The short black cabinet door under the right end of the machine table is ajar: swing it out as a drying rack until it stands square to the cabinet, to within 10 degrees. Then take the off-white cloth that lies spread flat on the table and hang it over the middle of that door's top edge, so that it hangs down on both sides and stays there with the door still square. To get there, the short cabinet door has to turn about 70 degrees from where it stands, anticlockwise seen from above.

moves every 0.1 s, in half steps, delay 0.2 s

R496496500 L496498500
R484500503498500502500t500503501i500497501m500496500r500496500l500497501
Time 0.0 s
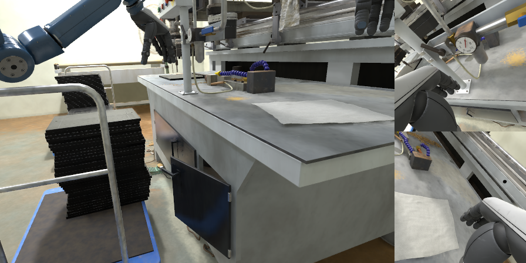C517 R591486394500600500557500582136t521485675i530648677m506649678r482650673l460647646e572433256 L460501509500600500443499418137t521515675i530352677m506351678r482350673l460353646e358494437

R465508508498500504500t500507501i500493501m500493500r500493500l500495503
R441516515496500506500t500510501i500490501m500490500r500490500l500493504
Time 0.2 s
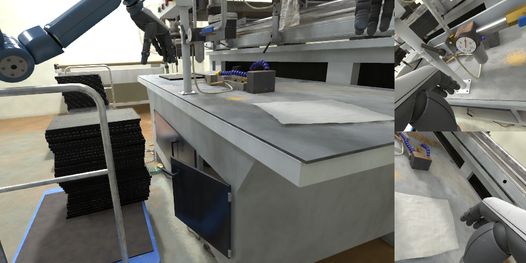C517 R590486394499600499557501582136t521485675i530648677m506648678r482649673l460646646e572433257 L460501509499600500443499418137t521515675i530352677m506351678r482350673l460353646e358494438

R419522519493500510500t500510500i500490500m500490500r500490500
R406526525491500512500t500510500i500491500m500489500r500490500l501494503
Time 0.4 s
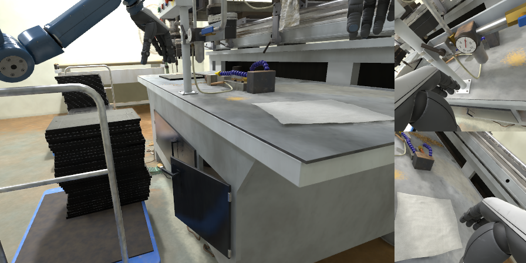C517 R584488395497600498557503582128t521492677i530640678m506642678r482642673l460642649e572435259 L460501509499600500443499418137t521515675i530352677m506351678r482350673l460353646e358494438

R398528526491500512500t500510500i500490500m500489500r500490500l501494503
R398530526491502512500t500510500i500490500m500489500r500490500l500492503
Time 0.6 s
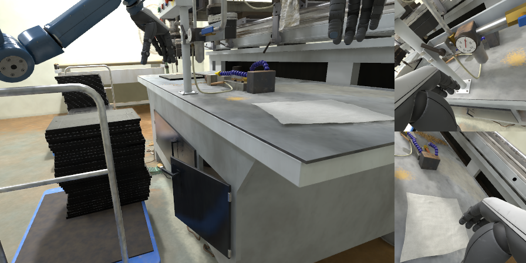C517 R574491398493600495557508582115t521498677i530634678m506635678r482635673l460638650e572439264 L460501509499600500443499418137t521515675i530352677m506351678r482350673l460353646e358494438

R396532524491502512500t500511500i500490500m500490500r500489500l500492503 L498498498
R398534524491502510500t500511500i500490500m500490500r500489500l500493502
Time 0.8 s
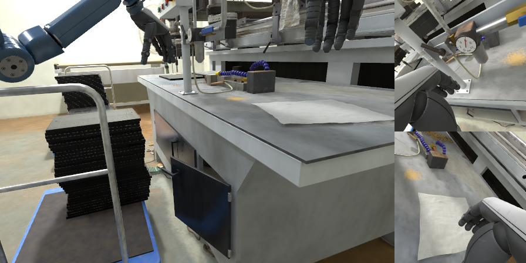C517 R563494400488599492558513581101t521505677i530627678m506627678r482629673l461633653e572443270 L460501509499600500443499418137t521515675i530352677m506351678r482350673l460353646e358494438

R396534526491502510500t500511500i500490500m500490500r500489500l500492501
R398534526491502510500t500510500i500489500m500489500r500490500l500491501
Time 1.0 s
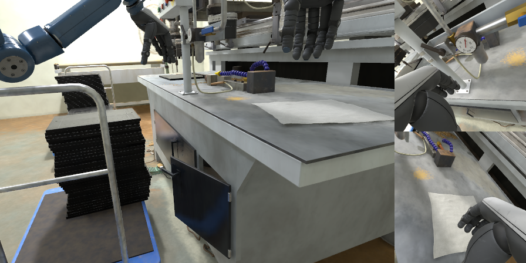C517 R552498403485598490558518580088t521512677i530621678m506621678r482621673l461628654e571448276 L460501509499600500443499418137t521515675i530352677m506351678r482350673l460353646e358494438

R398534524491502510500t500502500i500498500m500499500r500495500l500491500
R398536524491502510500t501515498i500492499m500496499r500496500l500491500
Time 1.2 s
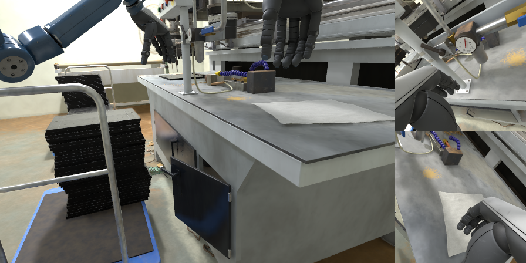C517 R541502406481597487558522578074t521519677i530614678m506614678r482614673l461622655e569453283 L460501509499600500443499418137t521515675i530352677m506351678r482350673l460353646e358494438

R400538524492504508500t500499500i500498500m500497500l500499500
R400538526494504508500t500501500i500498500l500499500
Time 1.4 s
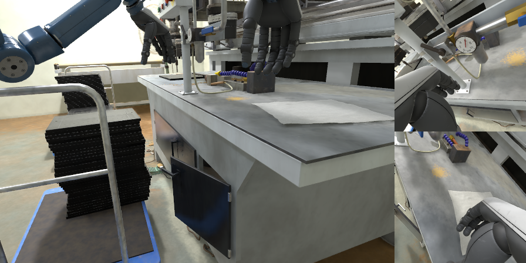C517 R530506408477596484558527577069t522522676i530612678m506614678r482612673l461615655e567457290 L460501509499600500443499418137t521515675i530352677m506351678r482350673l460353646e358494438

R400540526496504508500t500508500i500495500m500497500l500498500e462554568
R402542524496504506500t500501500i501500500m500499500e456556568
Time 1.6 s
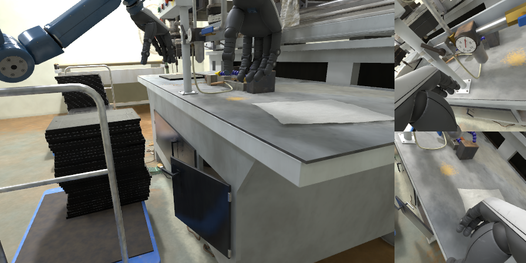C517 R520511411474595482559530575066t521523676i530610678m506610678r482611673l461616655e564462298 L460501509499600500443499418137t521515675i530352677m506351678r482350673l460353646e358494438

R402542526494506504500i500501500
R404544528496506504500
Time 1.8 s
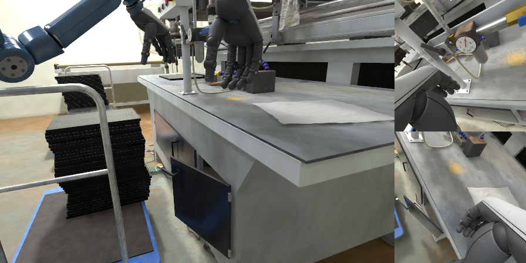C517 R509515414472594480559533573057t522529676i530606678m506609678r482611673l461613655e560468304 L460501509499600500443499418137t521515675i530352677m506351678r482350673l460353646e358495438

R406546529496506504500
R408548529498506504500
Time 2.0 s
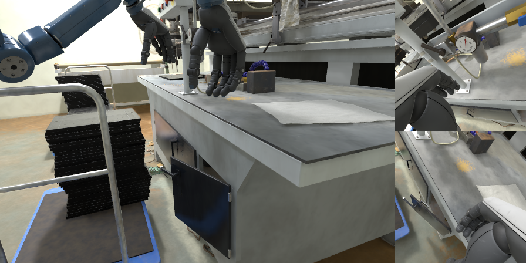C517 R499520417470593479561536571063t521525676i530609678m506609678r482611673l461613655e555473312 L460501509499600500443499418137t521515675i530352677m506351678r482350673l460353646e358495438

R410548531498508502500e441546557
R412552535500508502500e435548554
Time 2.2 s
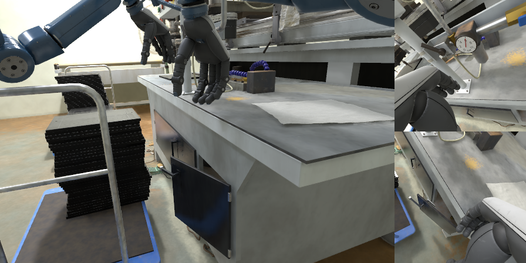C517 R489526421468592478562538569064t521524676i530609678m506609678r482611673l461613655e550478318 L460501509499600500443499418137t521515675i530352677m506351678r482350673l460353646e358495438

R414556537502506502500e435542550
R419558541502506500500e443530551
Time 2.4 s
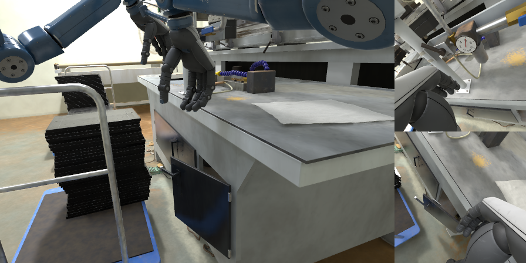C517 R479531425467592478563539567064t521524676i530609678m506609678r482611673l461613655e543483324 L460501509499600500443499418137t521515675i530352677m506351678r482350673l460353646e358494438

R425560546504508498500e456508560
R435564552506508498500e457508556
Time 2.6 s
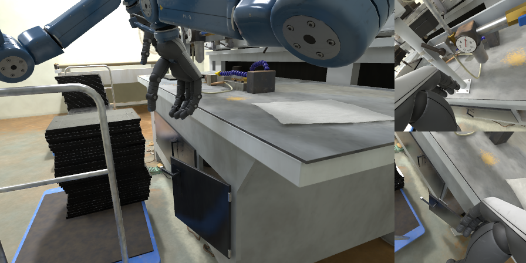C517 R470538429466592479565539565064t521524676i530609678m506609678r482611673l461613655e536486330 L460501509499600500443499418137t521515675i530352677m506351678r482350673l460353646e358494437

R447564557510508499500
R456568562512508497500
